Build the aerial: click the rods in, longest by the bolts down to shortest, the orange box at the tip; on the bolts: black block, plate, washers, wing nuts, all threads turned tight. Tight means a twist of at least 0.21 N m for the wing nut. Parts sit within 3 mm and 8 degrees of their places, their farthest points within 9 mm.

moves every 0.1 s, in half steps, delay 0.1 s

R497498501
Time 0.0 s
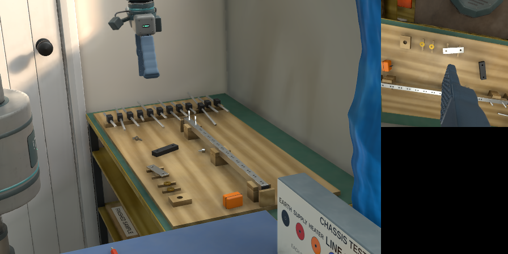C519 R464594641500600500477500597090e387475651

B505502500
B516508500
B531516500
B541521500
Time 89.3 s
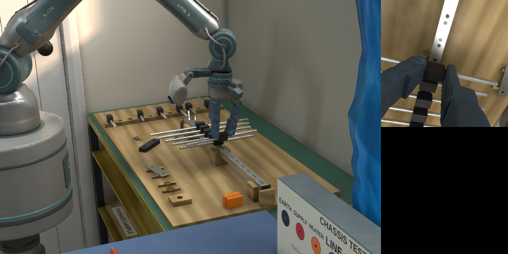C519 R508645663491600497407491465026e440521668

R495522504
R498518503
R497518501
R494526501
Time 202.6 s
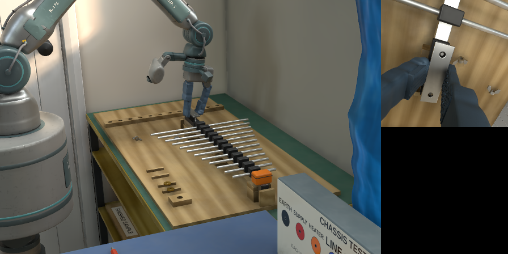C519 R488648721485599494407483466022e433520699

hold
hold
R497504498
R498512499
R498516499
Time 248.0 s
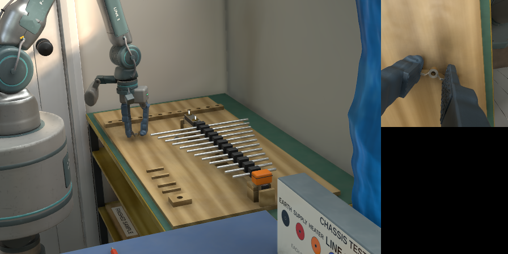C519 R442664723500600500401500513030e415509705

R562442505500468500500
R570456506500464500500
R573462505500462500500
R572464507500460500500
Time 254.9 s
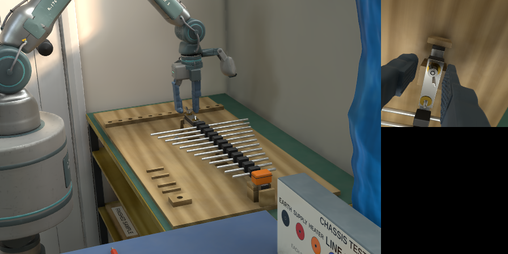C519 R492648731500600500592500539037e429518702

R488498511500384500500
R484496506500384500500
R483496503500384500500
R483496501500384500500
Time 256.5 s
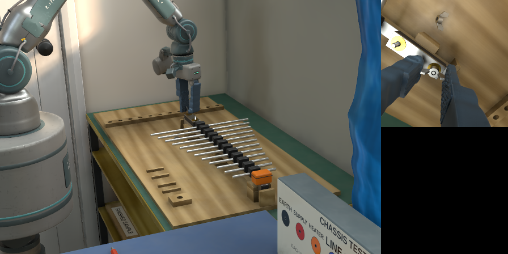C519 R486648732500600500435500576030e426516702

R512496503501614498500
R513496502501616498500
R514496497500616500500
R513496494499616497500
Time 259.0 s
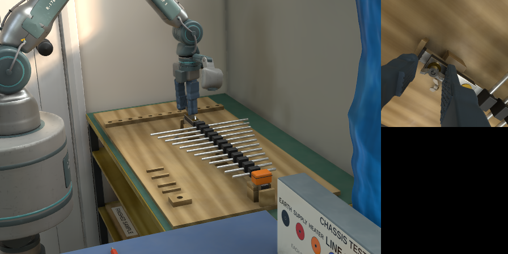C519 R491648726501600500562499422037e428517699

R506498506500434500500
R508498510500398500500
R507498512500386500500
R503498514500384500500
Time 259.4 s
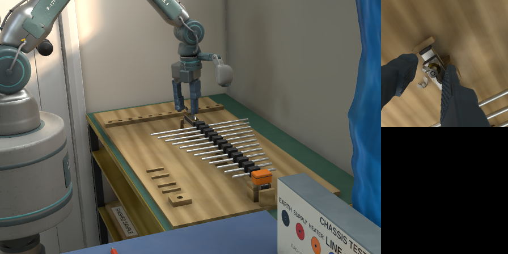C519 R492648728501600500592499460037e429517700

R500496514500386500500
R495496516500386500500
R493498514500386500500
R489498512500384500500
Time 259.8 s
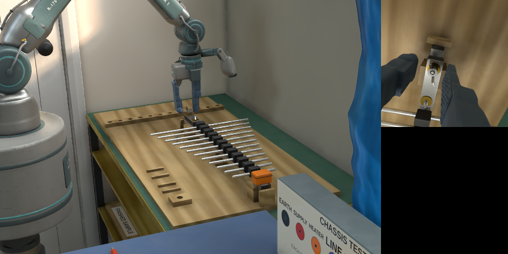C519 R492648731501600500593500538037e429518701

R489498509499386502500
R486498507499386502500
R484498506500386500500
R482496502502384501500
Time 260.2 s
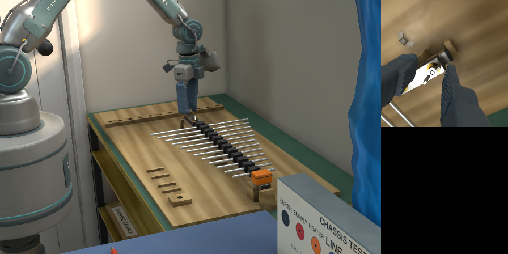C519 R490648733500600499547501588037e428518703

R482496498500386500500
R483498493499386502500
R485498490499386502500
R489496491499408502484
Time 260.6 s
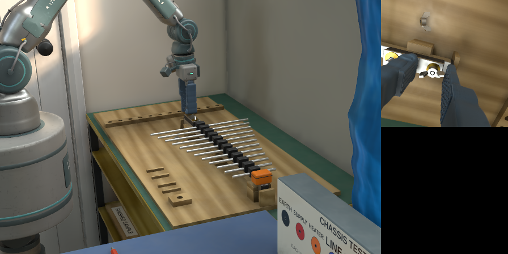C519 R487648733501600500469501595037e427516703

R494498494500452500500
R498498496
hold
hold
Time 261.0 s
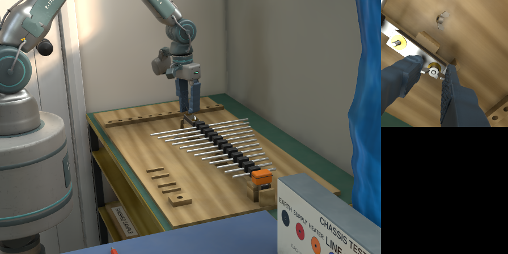C519 R486648732501600500433501575030e426516702

R498498499500500500500
R500498500500524500500
R505498503500566500500
R509498504500600500500
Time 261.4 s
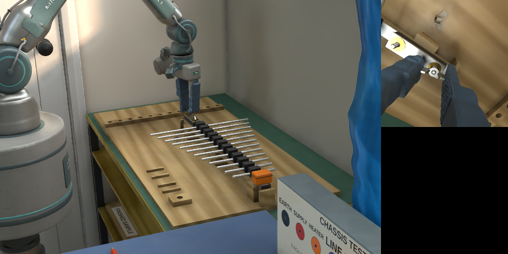C519 R486648732500600500442500581030e426516702

R512498503501612498500
R513498499501614498500
R512498496501616498500
R512498493501616498500
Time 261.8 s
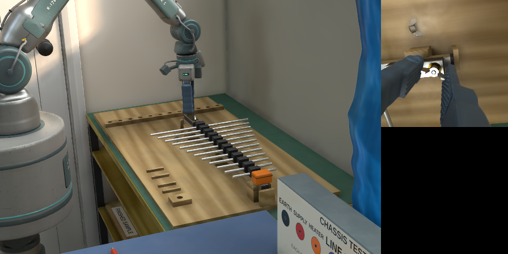C519 R489648733500600500515500599030e428517703

R510498492501614498500
R509498489499614497500
R508498488499616497500
R506498487501616498500
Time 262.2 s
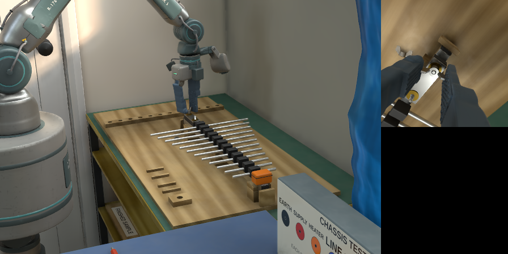C519 R491648731500600500581500558030e429518702

R502498487501614498500
R500498486499614497500
R497498486498614499500
R494498487498616499500
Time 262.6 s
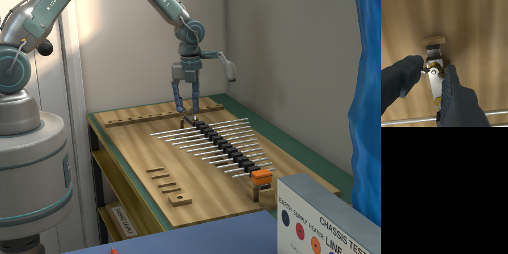C519 R492648728500600500598500482030e429518701

R493498488499616497500
R494498491499592497500
R496498495498548499500
R498498499498514499500
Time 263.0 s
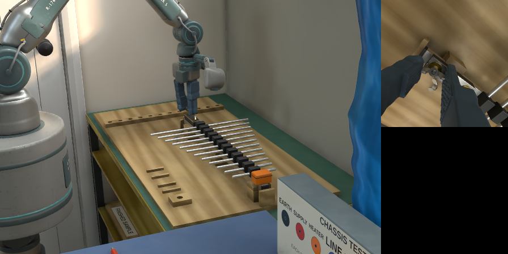C519 R490648726500600500564500423030e429517699

hold
hold
R500498500498500499510
R500498500498500499507
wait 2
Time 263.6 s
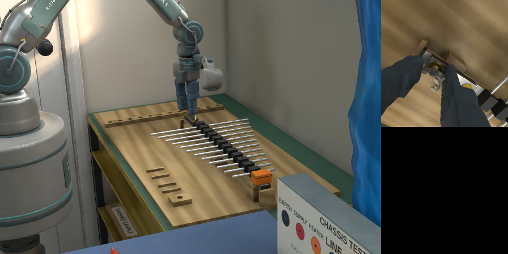C519 R490648726500600500562500422030e429517699

hold
hold
R497498501501492498500
R502496504500454500500
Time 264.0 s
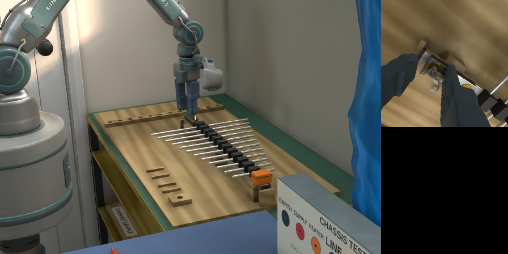C519 R491648726500600500562500422037e429517699

R507496507500414500500
R508498513500390500500
R504498512500386500500
R500498514500386500500
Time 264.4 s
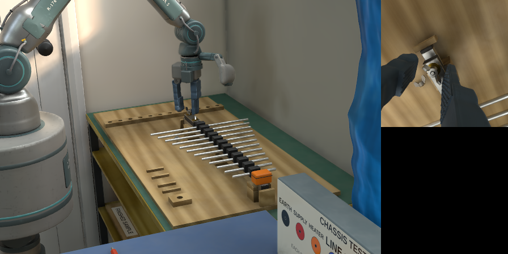C519 R492648728500600500595500469037e429518700

R497496515500386500500
R496498514500386500500
R492498512500388500500
R489498509500388500500
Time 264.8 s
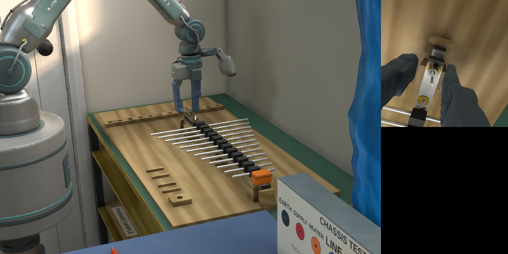C519 R492648731500600499589500546037e429518702

R486498510500388500500
R486496507500386500500
R485498504500386500500
R483496501501386503500
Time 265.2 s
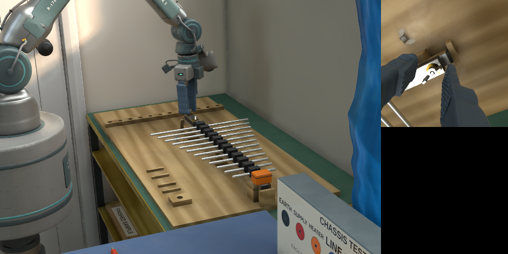C519 R489648733501600499531500595037e428518703

R482498498499388502500
R483496493499388502500
R485498490500394500484
R491498492502430501500
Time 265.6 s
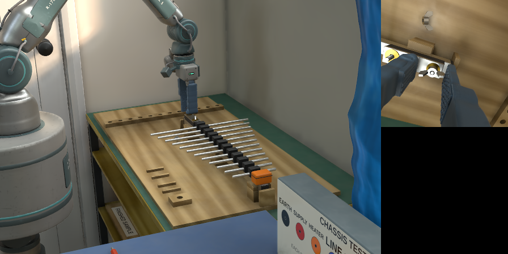C519 R486648733501600499454501589037e426516703

hold
R498498499499496502500
R500498500500508500500
R503498502500544500500
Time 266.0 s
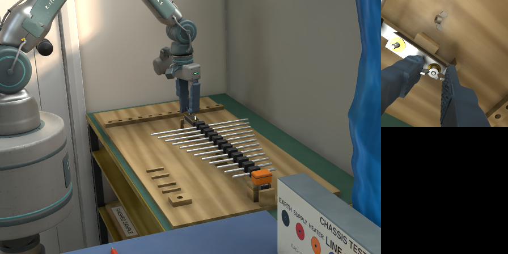C519 R486648732500600500436500577030e426516702

R509498504500586500500
R512498503500608500500
R513498502501612498500
R514498497502614497500
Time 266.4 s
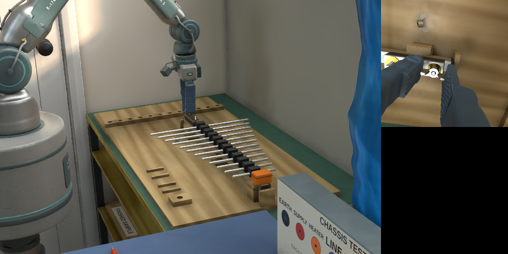C519 R487648733499600499479500598030e427517703

R513498494499614497500
R513498492501614498500
R511498491501612498500
R508498488499612497500
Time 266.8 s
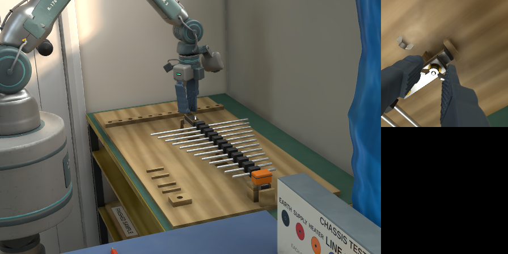C519 R490648732500600500563500578030e429518702

R506498487499612497500
R503498485499614497500
R501498484501614498500
R498498484500614500500
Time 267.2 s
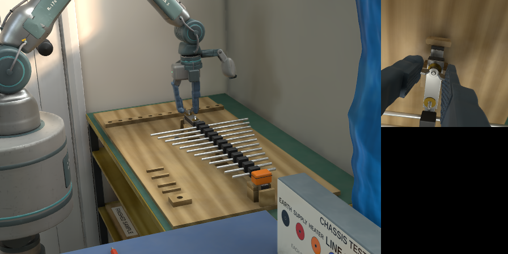C519 R492648730500600500599500510030e429518701

R496498485498612499500
R493498486498612499500
R490498486498606499500
R494498491498570499500
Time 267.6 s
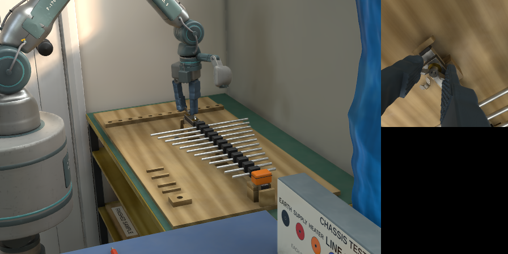C519 R491648727500600500578500437030e429517700

R496498495498530499500
hold
hold
R498498499498500499510
R498498499498500499507
